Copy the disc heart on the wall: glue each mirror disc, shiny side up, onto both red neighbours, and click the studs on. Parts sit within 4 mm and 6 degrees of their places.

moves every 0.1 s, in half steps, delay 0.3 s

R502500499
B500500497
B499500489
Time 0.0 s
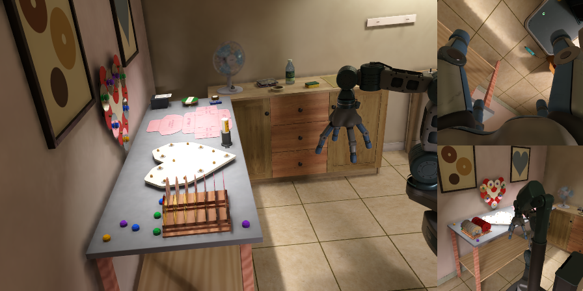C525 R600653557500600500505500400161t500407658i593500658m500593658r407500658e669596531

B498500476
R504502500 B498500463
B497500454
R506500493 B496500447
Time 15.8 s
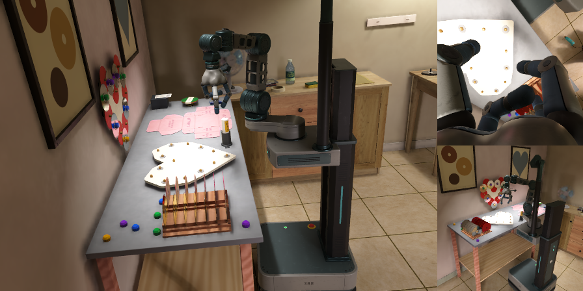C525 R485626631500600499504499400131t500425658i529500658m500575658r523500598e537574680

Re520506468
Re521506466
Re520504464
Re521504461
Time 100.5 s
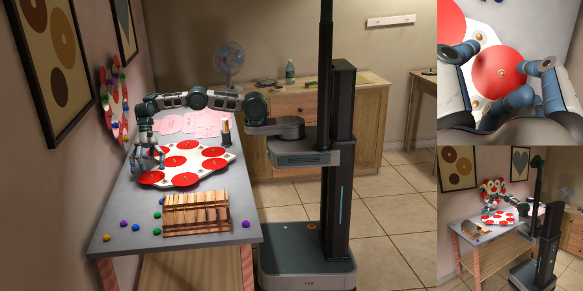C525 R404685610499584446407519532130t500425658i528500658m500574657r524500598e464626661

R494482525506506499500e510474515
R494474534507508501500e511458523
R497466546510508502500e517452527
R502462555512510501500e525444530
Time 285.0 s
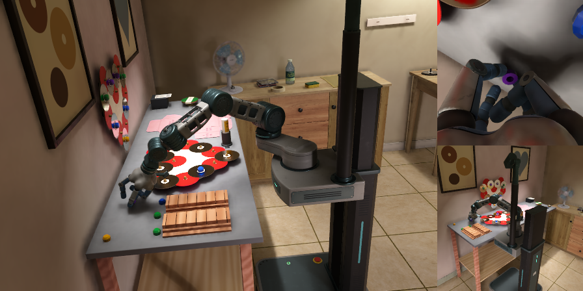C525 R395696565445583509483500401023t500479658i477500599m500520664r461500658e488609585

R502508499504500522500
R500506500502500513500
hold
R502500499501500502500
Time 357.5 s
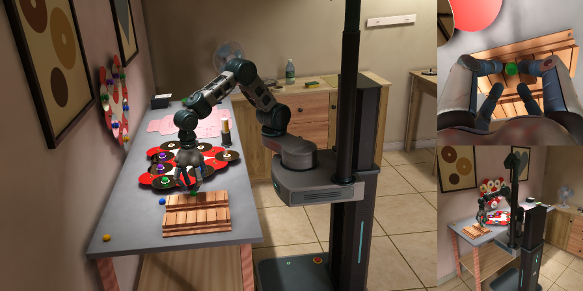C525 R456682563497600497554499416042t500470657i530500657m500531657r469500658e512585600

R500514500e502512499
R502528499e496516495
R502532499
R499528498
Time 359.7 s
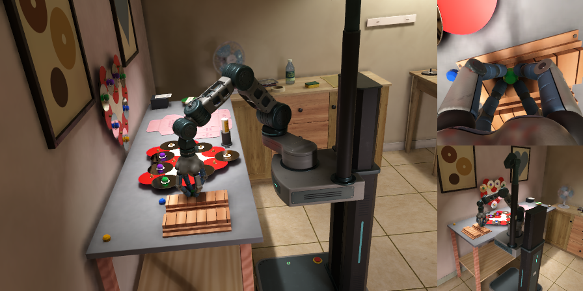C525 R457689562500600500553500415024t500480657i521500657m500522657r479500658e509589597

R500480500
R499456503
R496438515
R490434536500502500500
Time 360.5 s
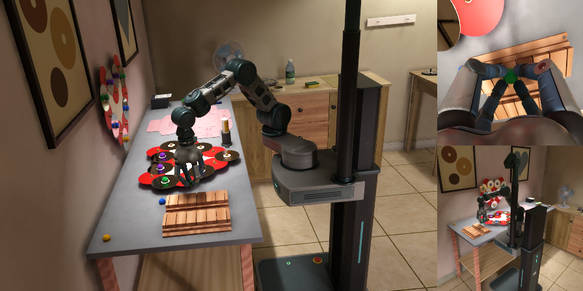C525 R456679564500600500553500415023t500480656i521500657m500522657r479500657e513585601

R465500627501508502500e496508548
R465500627501510502500e492516548
R465502627501510502500
R465504627504508503500
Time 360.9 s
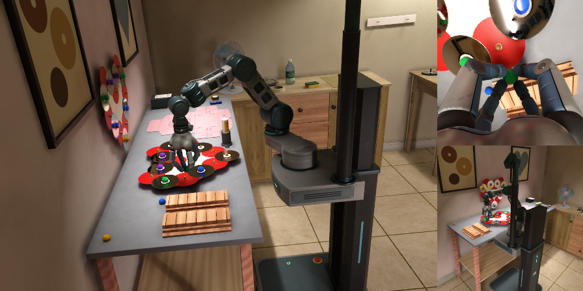C525 R449675590499600501547501412023t500480656i521500657m500522657r479500657e513584611

R465506627504508503500
R464504625502510504500
R464506625502510504500
R464508625502508504500e469536550
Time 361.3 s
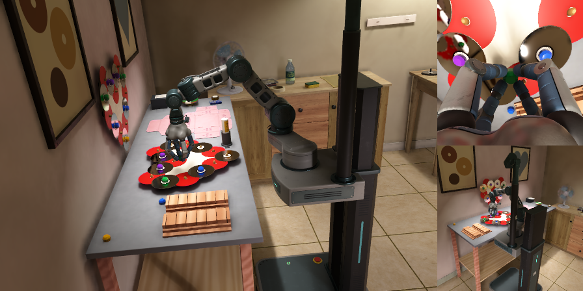C525 R441676618498600501541502409023t500480656i521500657m500522657r480500657e511587621

R464510625501508502500e469542552
R465510627504510503500e461544549
R464512625504510503500e457548549
R465512623502508504500e456554552
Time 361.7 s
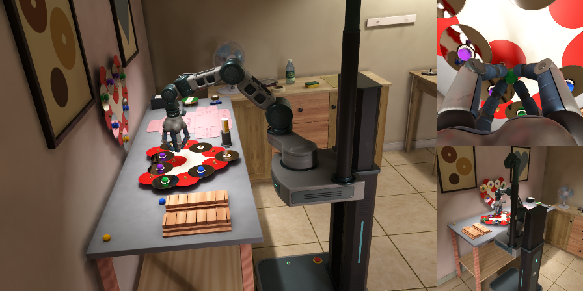C525 R434677645497600502535503407023t500480656i521500657m500522657r480500657e505593632

R467518617502508504500e453562549
R468522606504508503500e450570539
R475528574504506503500e462562527
R485528543501504502500
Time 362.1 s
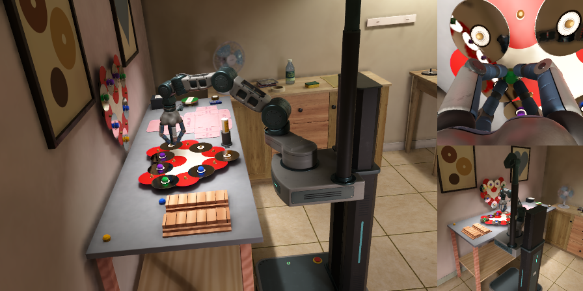C525 R427679669496600503530504405023t500480656i521500657m500522657r480500657e495604643

R493518519
hold
R498500496503500501500
hold
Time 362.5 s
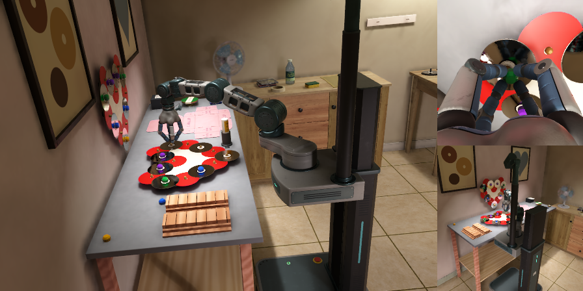C525 R422685689495600503525505403023t500480656i521500657m500522657r480500657e488617650

hold
R496508500t500509496i481501490m500482491r519501490
R493518499t500514492i473501484m500474485r527501484
R495522498t500515492i472501483m500473484r528501483
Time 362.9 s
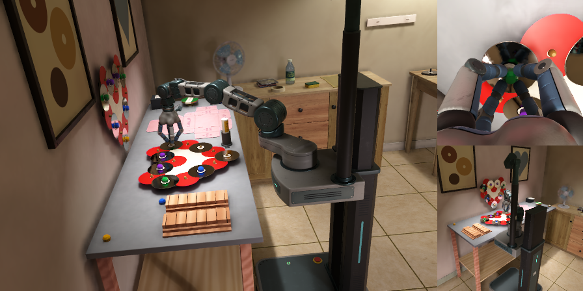C525 R422686690494600504524505403023t500480656i521500657m500522657r480500657e487617650

R497522499r528501483
R500520500i472501484r528501483
R500520500i472501484r528501484
R499528498
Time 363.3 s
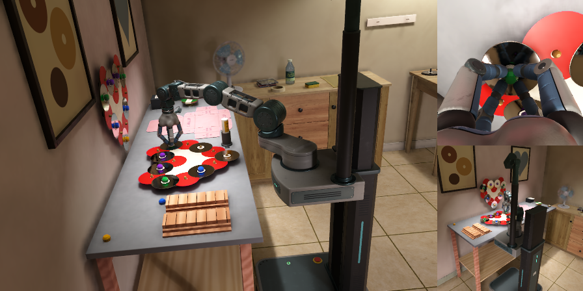C525 R421689690494600504524506403022t500481656i520500657m500521657r480500657e486619650

R499532498
R499534498t500516492m500475486
hold
hold
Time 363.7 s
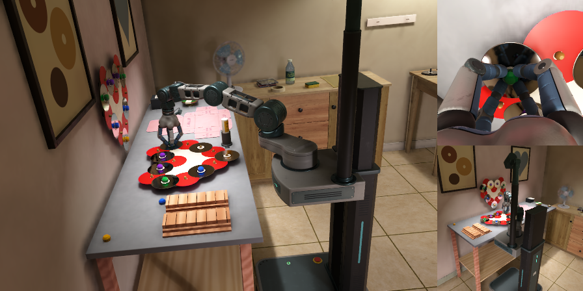C525 R421690690494600505524506403021t500481656i520500656m500520656r480500657e486620650

R500522500
R500510500
R500502500
R501494497
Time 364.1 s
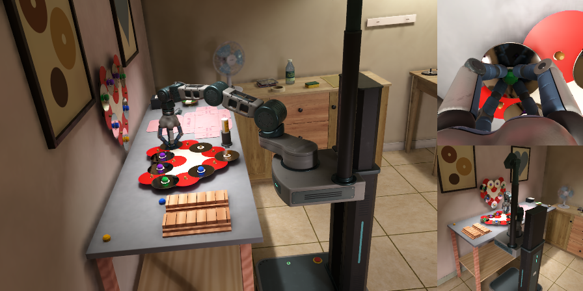C525 R421690690494600505524506403021t500481656i519500656m500520656r480500657e486620650

R499494498
R500494500
hold
hold
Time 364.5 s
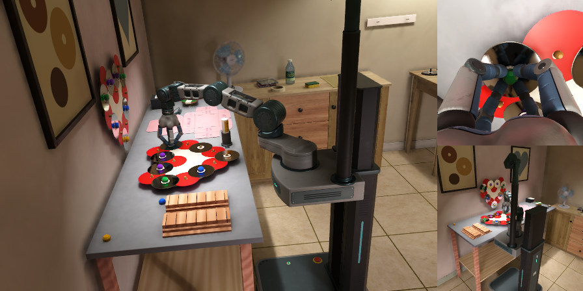C525 R421690690494600504524506403021t500481656i520500657m500521656r480500657e486619650

R500500500t500512495i479500489m500480490r522500489
Rt500504498i493500497m500493497r508500497
Rt500499500i501500500m500501500r499500500
Rt500497500i503500500m500503500r497500500
hold
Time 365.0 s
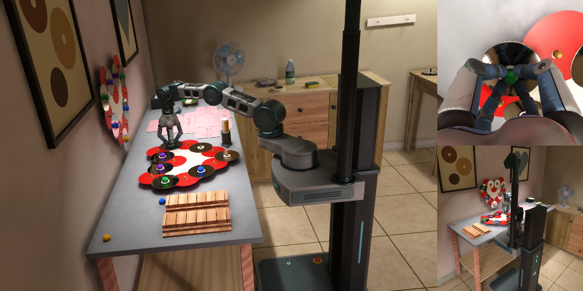C525 R421689690494600504524506403021t500481656i520500657m500521656r480500657e486619650

Rr499500499
hold
R500502500t500499500i502500500r498500500
R500504500t500498500
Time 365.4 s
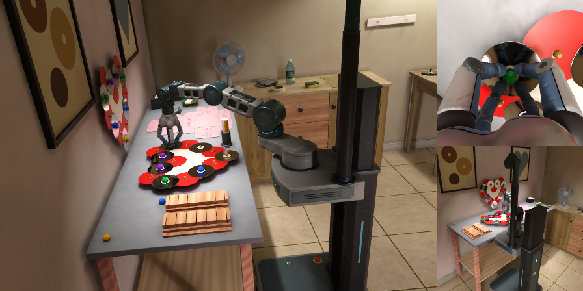C525 R421689690494600504524506403027t500478656i523500657m500524657r477500658e486619650

R500504500t500498501m500501501r498500500
Rt500498501i501500500
Rm500501501r499500500
Ri501500500m500501500
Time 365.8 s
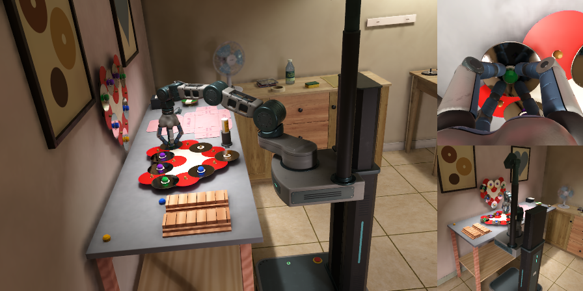C525 R421690690494600504524506403029t500477656i524500657m500524656r476500657e486619650

Rt500504500i496500500m500495500r504500500
hold
Rt500504500r505500500
Rt500504500i496500500m500495500r505500500
Rt500499500i499500500m500500499r499500500
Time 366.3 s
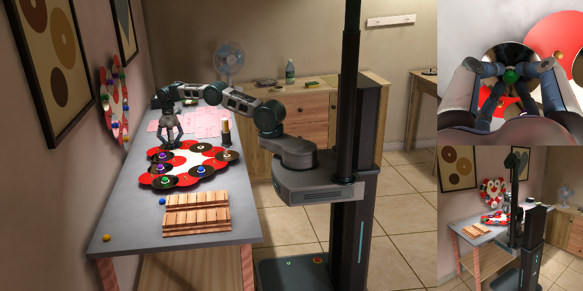C525 R421690690494600504524506403030t500476657i525500657m500525657r475500657e486619650

Rt500503498i495500498m500494497r505500497
Rt500507496i489500495m500488494r511500494
Rt500509496i488500494m500486494r513500494
Rt500506498i491500496m500490496r510500496
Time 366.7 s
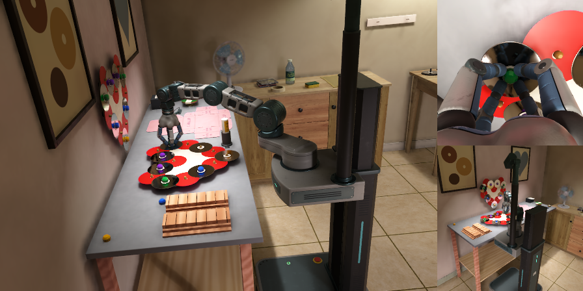C525 R421690690494600504524506403025t500478658i522500658m500522658r478500658e486619650

Rr509500496
Ri491500496
R500496500
R500492500
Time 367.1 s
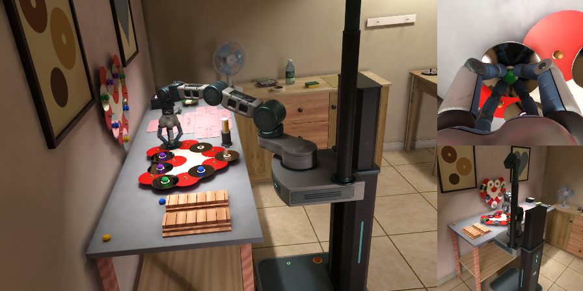C525 R421690690494600504524506403022t500479657i520500657m500520657r479500657e486619650

hold
hold
hold
Rt500503499i495500498m500495498r505500498
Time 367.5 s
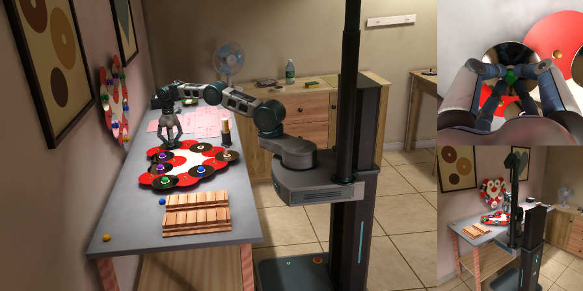C525 R421689690494600504524506403022t500479657i520500657m500520657r479500657e486619650

Rt500501500i501500500m500501500r501500500
R500502500t500498500i502500500m500502500r498500500
Rt500496500i503500500m500503500r496500500
hold
Rt500498500i502500500m500503500r498500500
Rt500504500i496500500m500495500r504500500
Rm500495500
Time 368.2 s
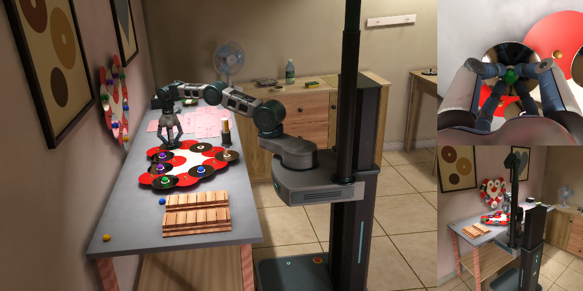C525 R421689690494600504524506403027t500477657i523500657m500523657r477500657e486619650

Rt500504500
Rt500504500i501500500m500500499r504500500
Rt500503499i494500498m500493497r505500498
Rt500510495i482500492m500482491r516500492
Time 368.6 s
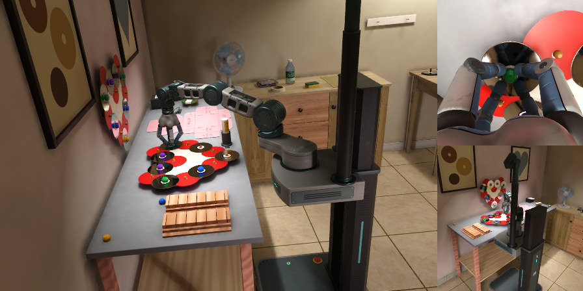C525 R421689690494600504524506403024t500478657i522500657m500521658r478500657e486619650

Rt500513492i478500488m500477488r520500488
Rt500512493i480500489m500479489r519500489
hold
R500508500t500509496i480500489m500479489r517500491
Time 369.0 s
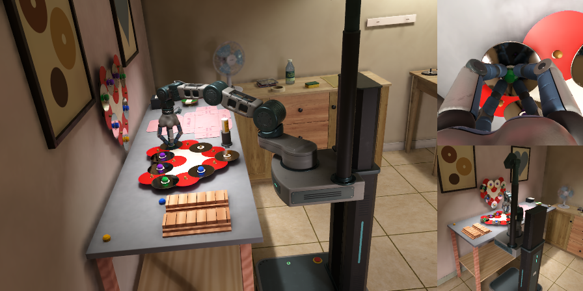C525 R421689690494600504524506403021t500480657i520500657m500520657r480500657e486619650

R500514500
R500520500m500479488
R500526500t500508496
R500532500i479501488
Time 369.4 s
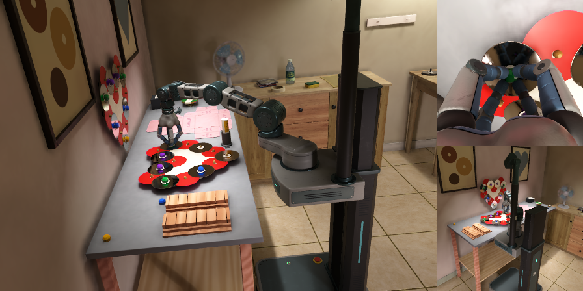C525 R421689690494600505524506403017t500483655i519500657m500519657r483500655e486619650

R500536500t500509496i480500489m500479489
hold
hold
hold
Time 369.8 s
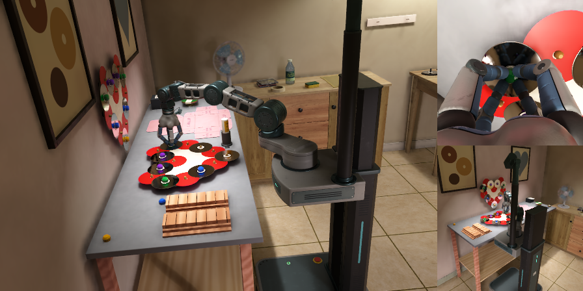C525 R421689690493600505524507403017t500483655i519500657m500519657r483500655e486619650

hold
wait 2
Rt500504498i490500495m500489495r508500496
Rt500501500i501500500m500501500r501500500
Rt500498500i502500500m500502500r498500500
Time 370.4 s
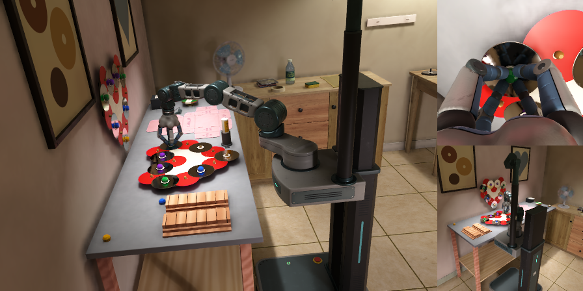C525 R420690690492600506524507403017t500484654i519500657m500519657r483500655e486618650

Rt500497500i503500500m500503500r497500500
R504532498r498500500
hold
R504520498
R504504498t500498502m500502501r499500501
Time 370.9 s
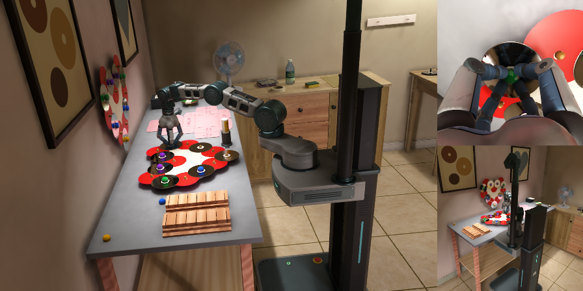C525 R420690690493600506524507403021t500482653i522500656m500521656r481500654e486619650

R504496498r499500501
Rt500498502r499500501
hold
Rt500499501
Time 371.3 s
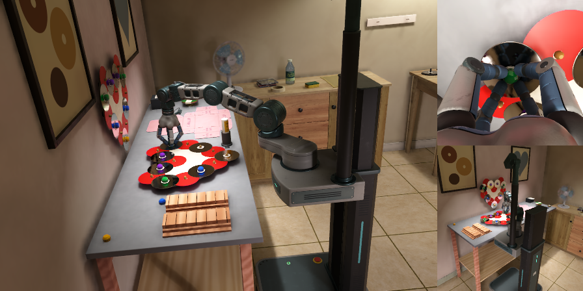C525 R420690690494600505524506403022t500481653i523500656m500522657r479500655e486619650

Rr501500500
Rt500494503i497500501m500497501r501500502
Rt500495502
Ri497500501m500496501r496500502
Ri501500500m500495500
Rt500501500i498500499m500498499r501500500
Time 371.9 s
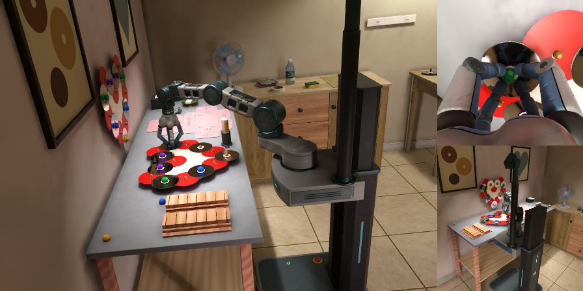C525 R421690690494600504524506403027t500476657i522500657m500522657r479500656e486618650

R498500501t500505498i492500497m500493496r509500497
Rt500508497i487500494m500488493r515500494
Rt500509496i484500493m500485492r516500493
Rt500504498i489500495m500490495r510500495
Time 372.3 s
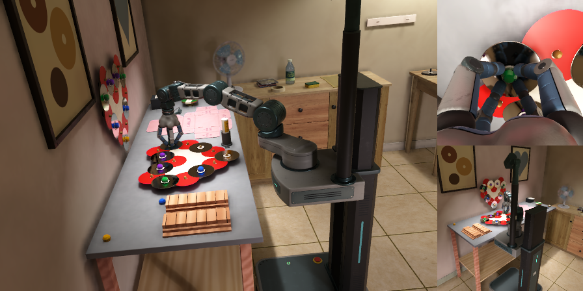C525 R421690690494600504524506403026t500475657i521500657m500519658r477500658e486618650

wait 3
R500498500
R500494500
R500492500
Rm500490495r511500495
Rt500505498i487500493m500488494r512500494
Rt500506498i485500493m500487494r514500494
Ri485500492m500486493r514500493
